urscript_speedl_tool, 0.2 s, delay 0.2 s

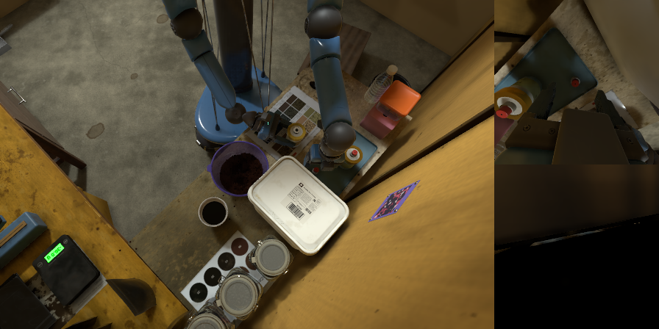R 164 918 429, 93 26 -28, 29 0 96, 54. L 236 879 305, 0 100 0, -100 0 3, 76. Base. Camera 952, 0 94 33, 100 0 0

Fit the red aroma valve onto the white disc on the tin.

speedl(in_tool([0.000, 0.000, 0.000, 0.00, 0.00, 0.00]), a=5) # right
rq_move(133) # right
speedl(in_tool([-0.003, -0.002, 0.077, 0.00, 0.00, 0.00]), a=5) # left
rq_move(151) # left
set_base([0.000, 0.000, 0.00])
